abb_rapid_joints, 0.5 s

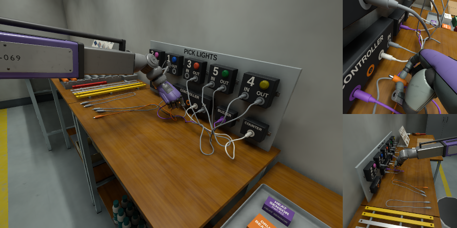R joints -8 81 162 -37 -67 122, 781 -4 55, 47 10 -88, -4 -99 -13, 0, tips 17 38 104, 19 57 103, 7 33 70, -8 29 65, -17 31 57. Torso joints 693. Base. Camera 257 -513 390, 61 64 -46, 74 -67 6
MoveAbsJ [-7.8,80.8,161.8,-37.4,-66.6,122.2], vmax, fine, tool0;
g_MoveTo 0.0;
Set_thumb [17.1,37.5,104.4];
Set_index [19.4,56.8,102.7];
Set_middle [6.6,32.6,69.7];
Set_ring [-7.9,28.5,64.5];
Set_little [-17.0,31.1,56.5];
Set_torso [692.6];
Set_base [0.0,0.0,0.0];

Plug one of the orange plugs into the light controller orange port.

MoveAbsJ [-7.5,80.5,185.1,-37.4,-65.9,122.1], vmax, fine, tool0;
Set_thumb [22.1,63.4,82.5];
Set_index [24.5,35.3,85.0];
Set_middle [6.6,32.3,70.1];
Set_ring [-8.1,28.6,63.6];
Set_little [-16.5,31.1,57.2];
